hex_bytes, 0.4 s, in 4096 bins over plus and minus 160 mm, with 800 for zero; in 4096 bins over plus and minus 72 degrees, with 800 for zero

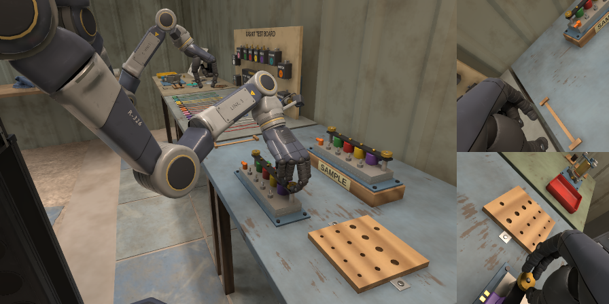R 133 341 560, 0 100 0, 48 0 -88, 11, tips 6 33 123, 25 60 125, 7 59 124, -9 40 58, -21 37 55. L -86 172 982, 0 100 0, -99 0 -15, 14, tips 15 -26 124, 16 -67 126, 7 -43 74, -10 -40 66, -21 -39 59. Base. Camera 425, -2 41 91, 100 5 0

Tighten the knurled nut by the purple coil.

80E7FE803802807937FFF8008008008008008008008008008008008008008008008047FF7FE800800800DA4800800800800800800800800800800800800800800800800800800
